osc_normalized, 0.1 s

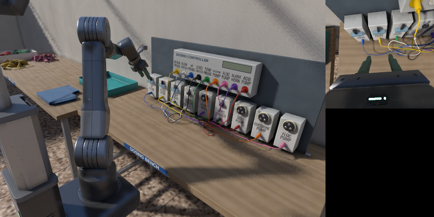R 590 315 233, 55 0 -83, -1 -100 0, 50. Base. Camera -241 -637 615, 65 63 -43, 70 -71 1

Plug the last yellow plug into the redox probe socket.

done
